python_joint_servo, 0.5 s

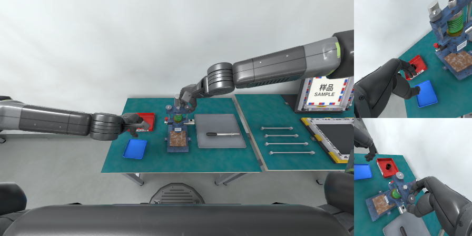R joints 119 33 -121 119 68 -43 65, 429 -48 1056, 0 0 -100, 83 56 0, 30, tips 15 24 124, 23 69 126, 7 69 125, -10 40 66, -21 39 60. L joints 103 54 -123 140 38 -72 99, 358 185 971, 0 0 -100, -100 0 0, 32, tips 15 -23 124, 24 -70 125, 7 -70 125, -10 -40 66, -21 -39 59. Torso joints 359. Base. Head 0 52. Camera 69 1 1444, 61 0 -79, 0 -100 0
right.servo_j([2.072, 0.578, -2.113, 2.084, 1.187, -0.759, 1.127])
right.gripper.move(0.030)
right.move_thumb(0.015, 0.024, 0.124)
right.move_index(0.023, 0.069, 0.126)
right.move_middle(0.007, 0.069, 0.125)
right.move_ring(-0.010, 0.040, 0.066)
right.move_little(-0.021, 0.039, 0.060)
left.servo_j([1.791, 0.950, -2.138, 2.447, 0.660, -1.262, 1.732])
left.gripper.move(0.032)
left.move_thumb(0.015, -0.023, 0.124)
left.move_index(0.024, -0.070, 0.125)
left.move_middle(0.007, -0.070, 0.125)
left.move_ring(-0.010, -0.040, 0.066)
left.move_little(-0.021, -0.039, 0.059)
torso.move(0.359)
base.move(0.000, 0.000, 0.000)
head.move(-0.001, 0.908)

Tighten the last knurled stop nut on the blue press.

right.servo_j([2.086, 0.573, -2.132, 2.086, 1.188, -0.744, 1.135])
right.gripper.move(0.022)
right.move_thumb(0.015, 0.028, 0.124)
right.move_index(0.023, 0.063, 0.125)
right.move_middle(0.007, 0.065, 0.125)
left.servo_j([1.793, 0.950, -2.138, 2.448, 0.662, -1.262, 1.731])
left.move_thumb(0.015, -0.023, 0.125)
left.move_ring(-0.010, -0.040, 0.065)
